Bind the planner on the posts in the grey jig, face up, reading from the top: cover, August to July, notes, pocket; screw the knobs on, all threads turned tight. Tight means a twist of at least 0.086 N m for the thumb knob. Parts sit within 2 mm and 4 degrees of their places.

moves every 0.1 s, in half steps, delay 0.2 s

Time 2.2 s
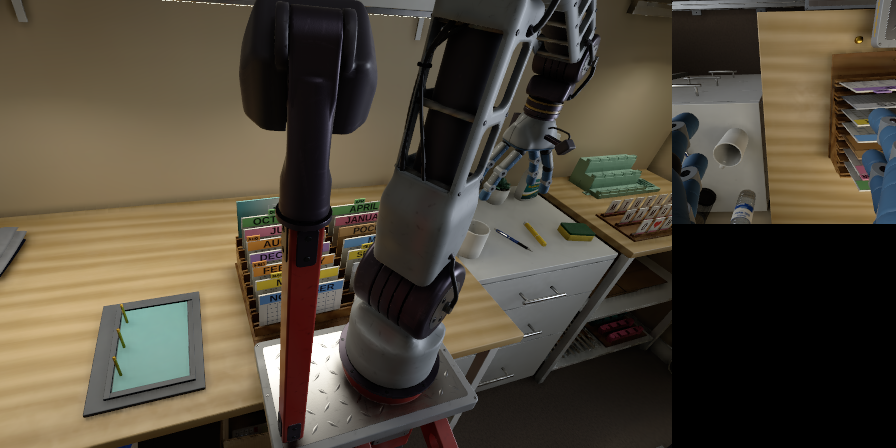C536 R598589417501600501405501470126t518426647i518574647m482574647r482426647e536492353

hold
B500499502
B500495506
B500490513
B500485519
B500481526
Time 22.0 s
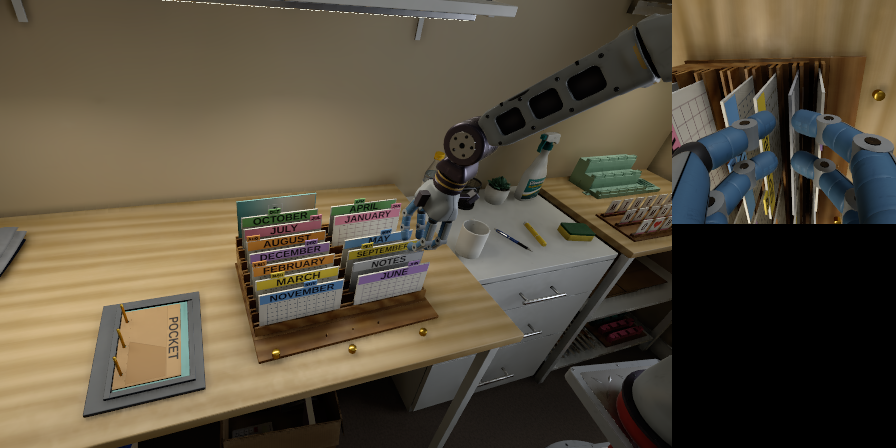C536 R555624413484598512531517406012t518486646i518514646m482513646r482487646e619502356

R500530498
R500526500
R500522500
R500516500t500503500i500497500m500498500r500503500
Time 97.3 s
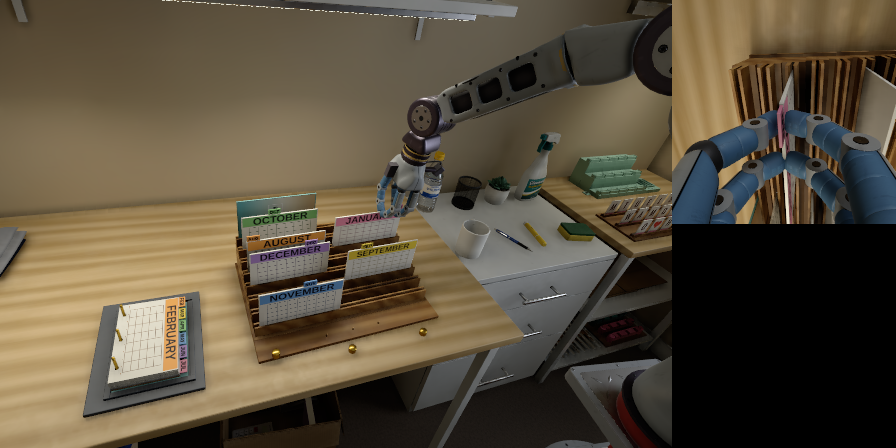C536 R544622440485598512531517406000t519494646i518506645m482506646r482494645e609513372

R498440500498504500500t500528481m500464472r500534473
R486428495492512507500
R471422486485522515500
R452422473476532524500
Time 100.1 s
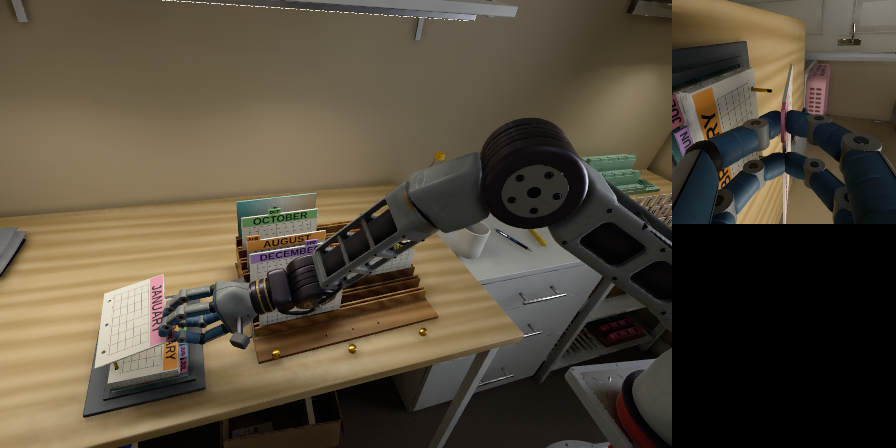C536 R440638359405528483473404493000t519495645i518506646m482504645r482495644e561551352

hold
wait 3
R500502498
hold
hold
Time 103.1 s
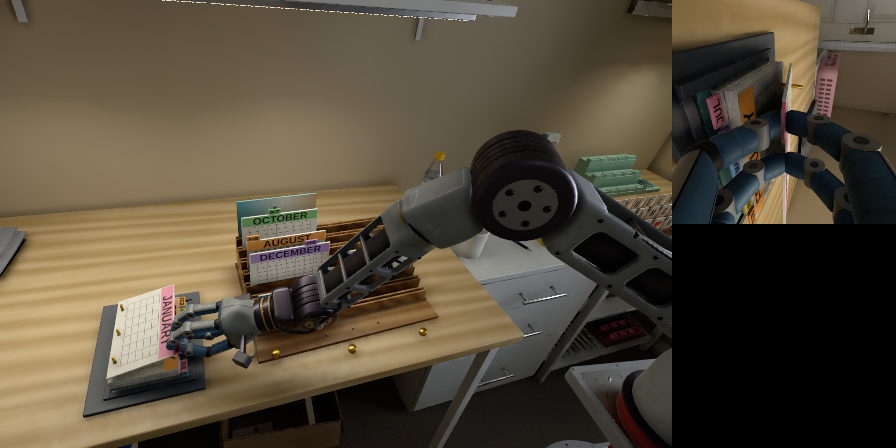C536 R442646360406531490470405488000t519495645i518506646m482504645r482495644e559554350

Rt500499500i500500501m500499500r500501500
Ri500501500m500500499r500499500
Rt500500499m500500499
Rt500500499i500500499m500500499r500500499
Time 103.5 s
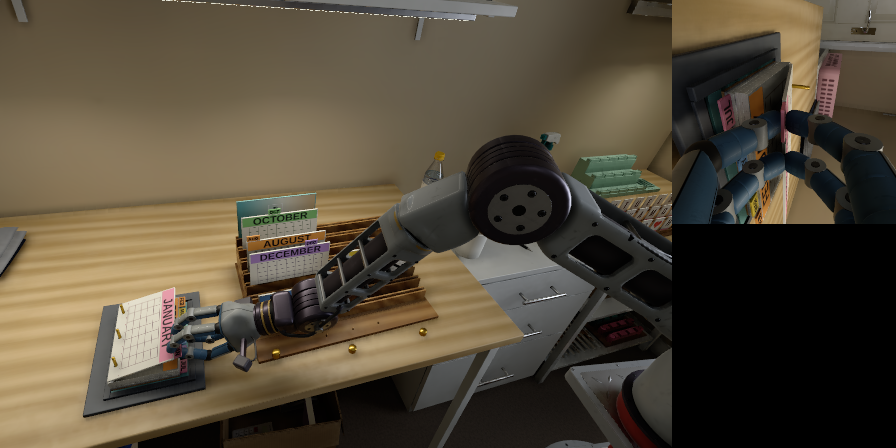C536 R442648360405531490470405488000t519492646i518509647m482507646r482493645e558555351

Rt500498499i500502499m500502499r500498499
Rt500496500i500503500m500502500
Ri500503500m500502500
Rt500499500
R504500500
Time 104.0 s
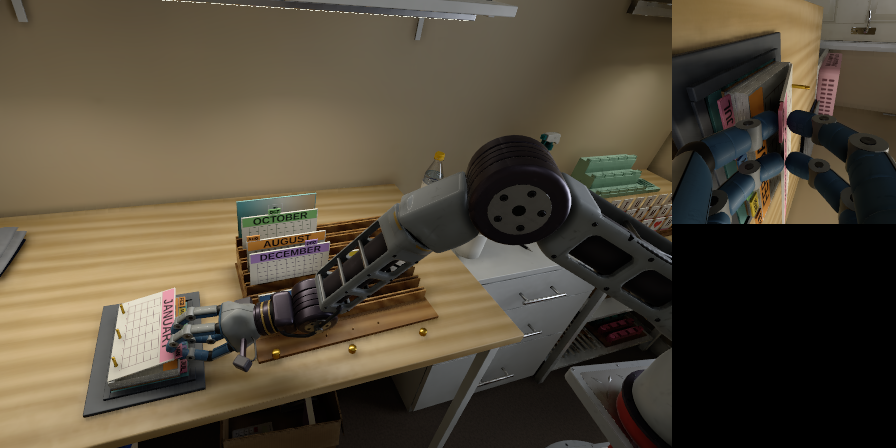C536 R442648360405531490470405488007t519488645i518511646m482509645r482491644e558555351

R520498503
R538492503500498500500
R544478501502494496500i500499500
R542458497504488494500i500500499
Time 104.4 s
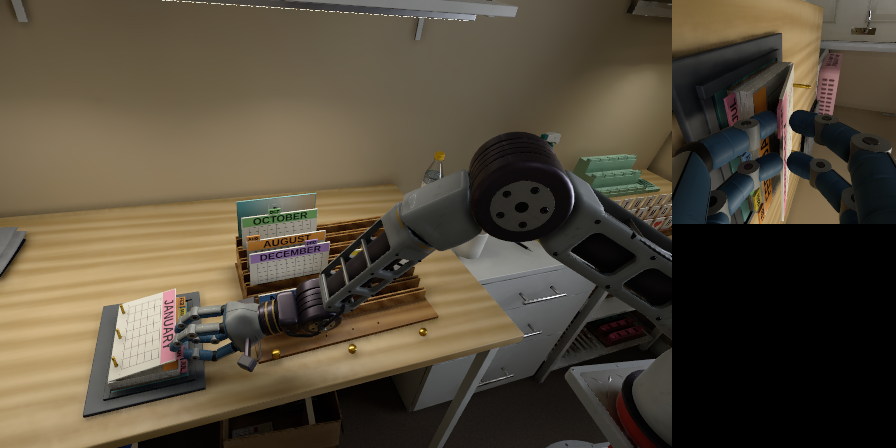C536 R446647360406531489470405488008t519489645i518512646m482509645r482491644e560552351

R536436496511476487500t500499501i500501501m500503501r500497502
R530422496523466478500t500498501i500502501r500496502
R531422510530464476500m500504501r500496502
R536434528537464478500i500501500
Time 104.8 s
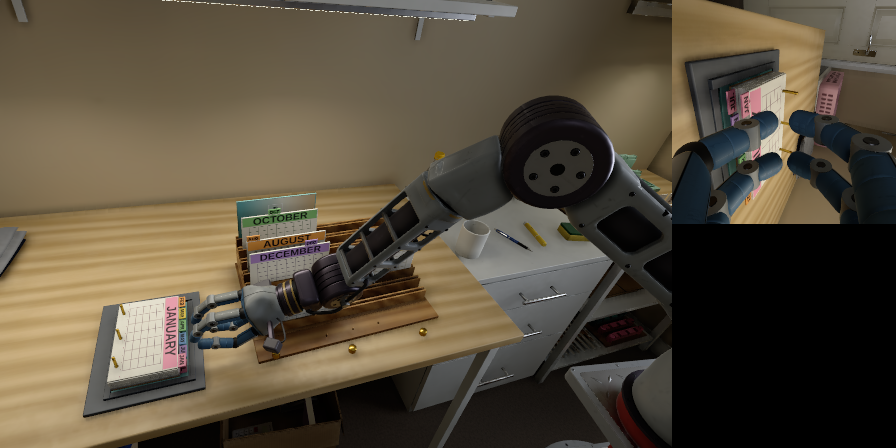C536 R454635359412541478464410474009t519488646i518513647m482511646r482489646e569538353

R543448541541460481500
R549460549543458481500t500499501
R554470559545458479500r500499500
R556474564545456479500
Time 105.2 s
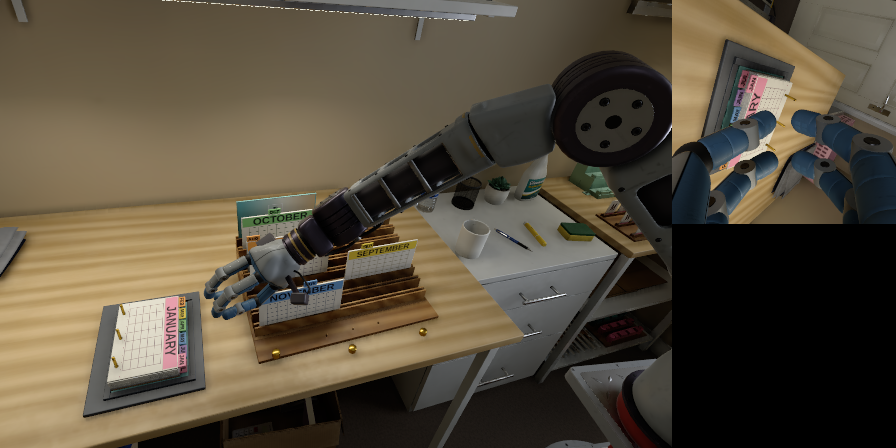C536 R466623368429564470466432435012t519486647i518514647m482514646r482487646e579528356

R559478570545456477500
R559478574547456477500
R559480576546456475500
R557482574546456473500
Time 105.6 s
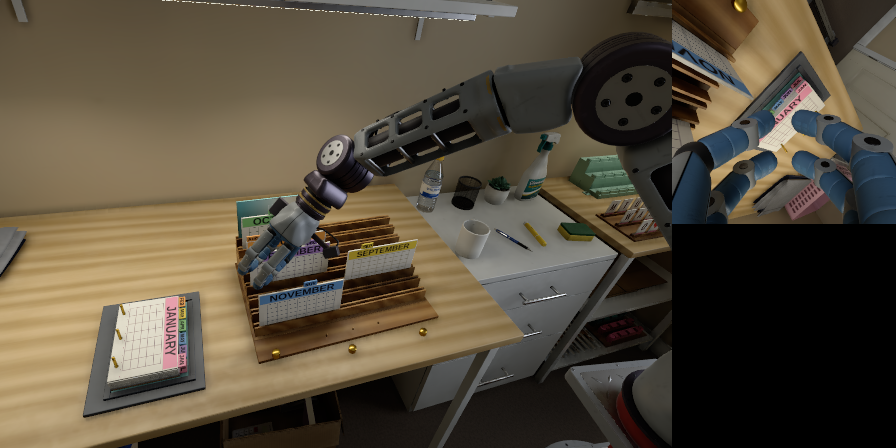C536 R479619383450583475483463409012t519486647i518514647m482514646r482486646e585524359

R555486573546458473500
R553490571546458473500
R553496569546458475500
R550502565542462475500
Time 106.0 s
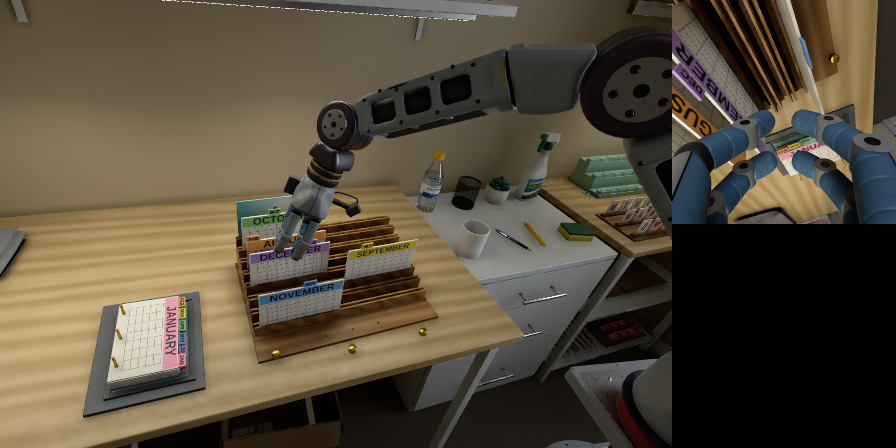C536 R490617397470595491506493400012t519486647i518514647m482514646r482486646e587523361

R539508549533470480500
R524512532523480486500
R513508517514488493500
hold
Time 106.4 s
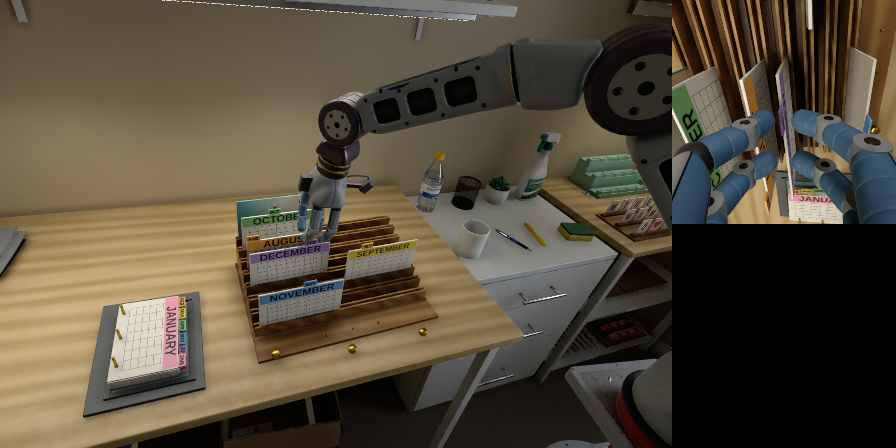C536 R500618409484598510529514405012t519486647i518514647m482514646r482486646e587522360

hold
hold
R500516498
R502532494
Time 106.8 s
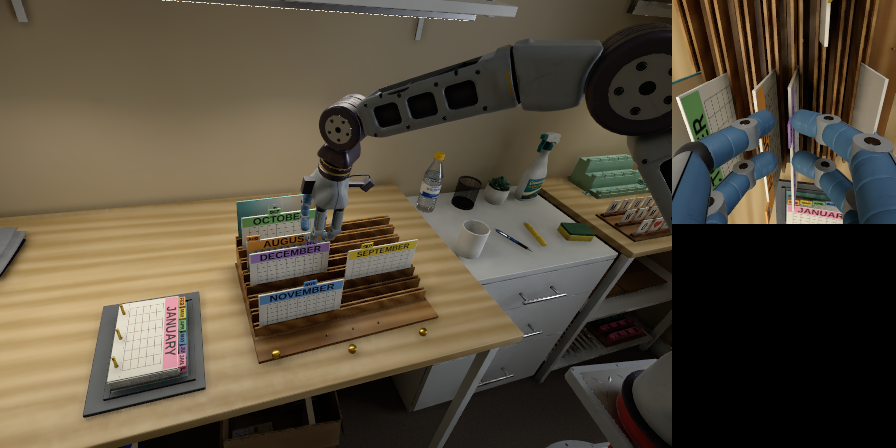C536 R500618409484598512531516406012t519486647i518514647m482514646r482486646e587522360

R502534494500502500500
R500526498
R500524500
R500520500t500503499i500498500m500499500r500501500
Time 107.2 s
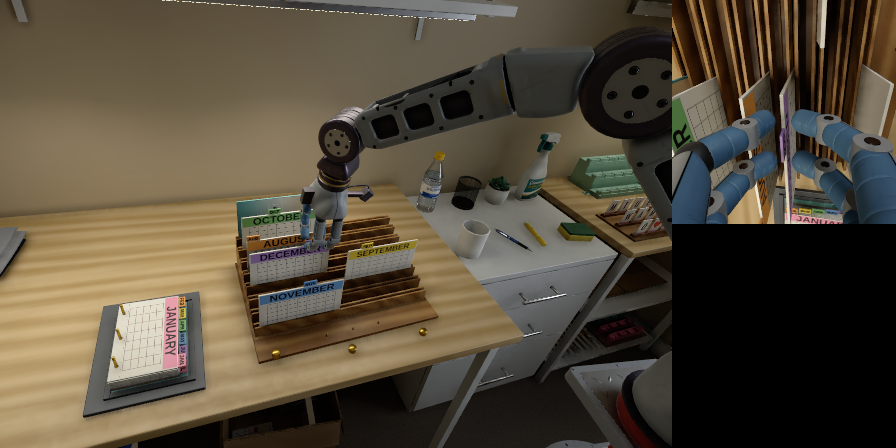C536 R500625408485598512530516406012t519486647i518514647m482514646r482486646e586523361

R500512500t500506499i500495500m500496500r500505500
Rt500506500
Rt500504500i500495500m500496500r500505500
Rt500504500i500495500m500496500r500505500
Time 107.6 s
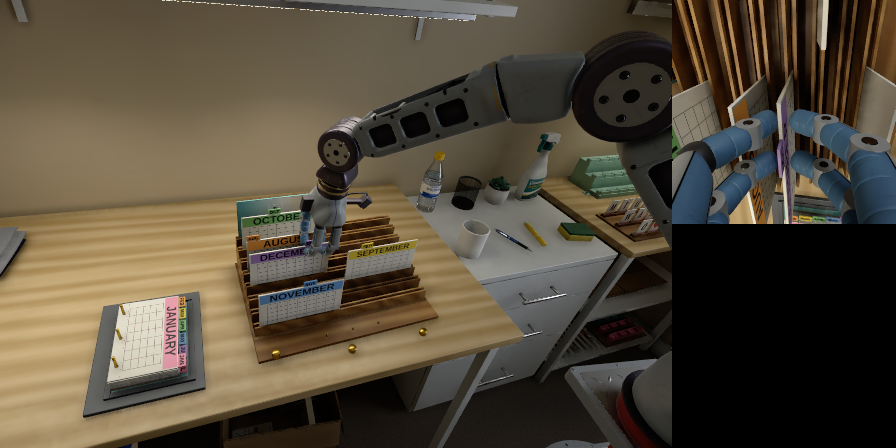C536 R500628408484598512530516406004t519491646i518510647m482511646r482489647e585524361

Rt500501500i500495500m500495500r500505500
Ri500498499m500499499r500501499
Rt500513493i500482490m500483491r500517491
Rt500524486i500467478m500469480r500532479
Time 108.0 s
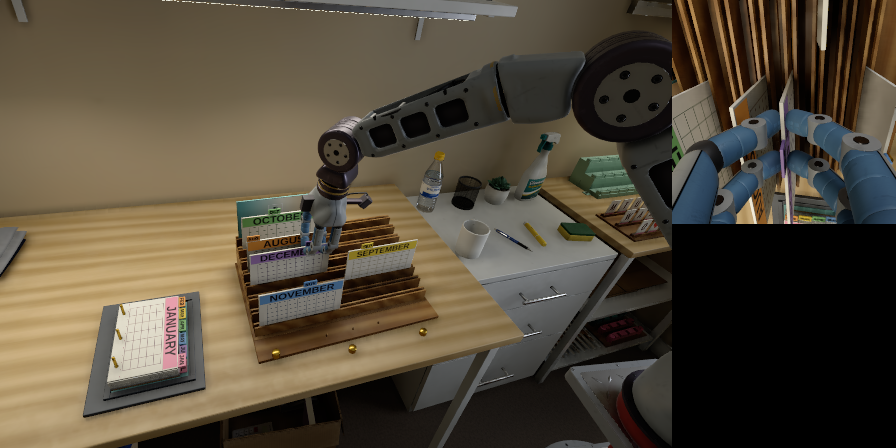C536 R500628408484598512530516406001t519492647i518508648m482509647r482492647e585524361

Rt500531479i500459468m500460470r500540469
R500496500i500460469m500461471
R500484500r500538470
R500468500
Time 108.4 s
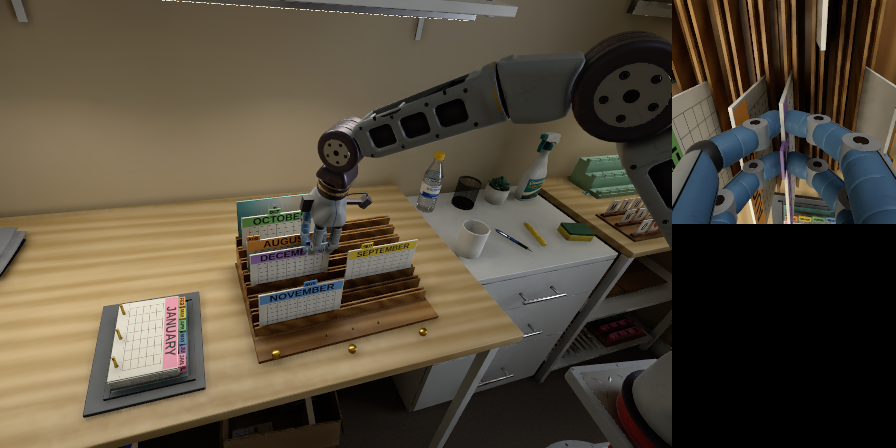C536 R500628408485598512530516406000t519494646i518506646m482507645r482495645e585524361

R498452500i500460470r500538471
R496438500
R485426493494506504500
R471420484487512509500
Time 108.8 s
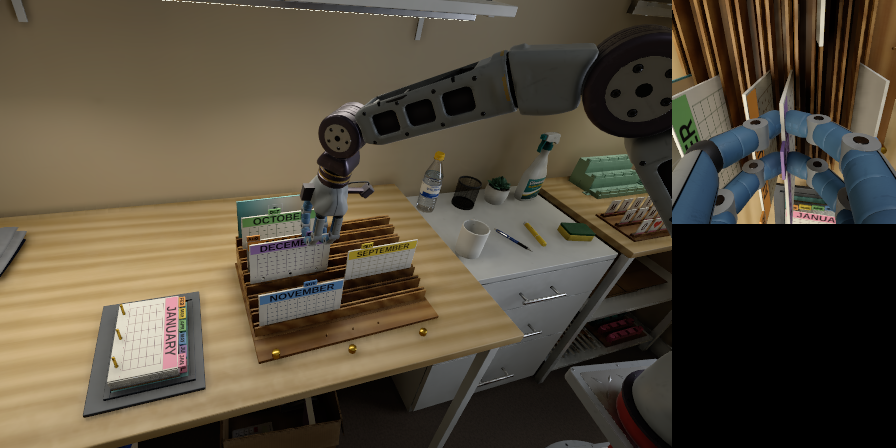C536 R500618408484598512530516406000t519494646i518506646m482507645r482495645e587521360

R450416465475522514500
R434422448465530518500
R427446435457534521500
R427474429451536523500
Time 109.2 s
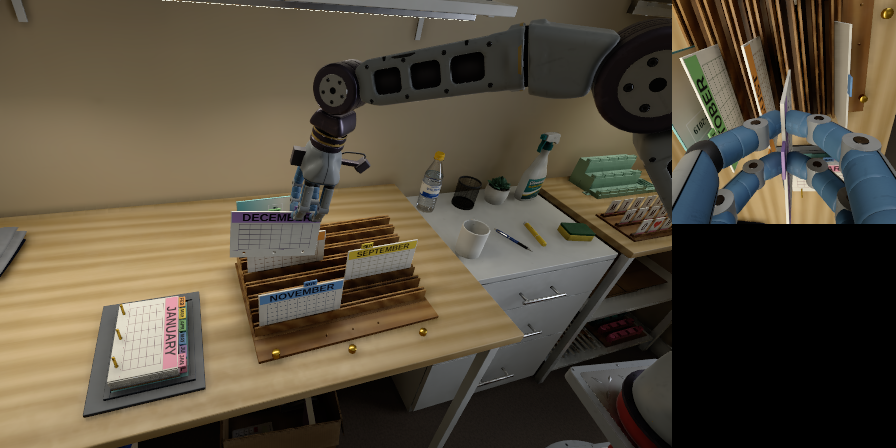C536 R490600401476597498514502401000t519494646i518506646m482507645r482495645e587521359

R427506431450538525500
R431530434450538525500
R433548434450538525500
R435558434452538525500
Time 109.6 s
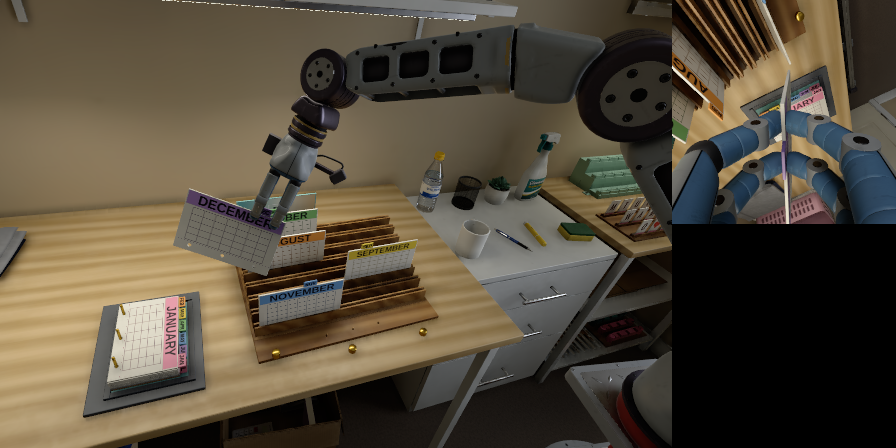C536 R474599385456586474490467406000t519494646i518506646m482507645r482495645e584524360

R436560436452538527500
R436560438454540527500
R440564444456540525500
R444566448459540523500
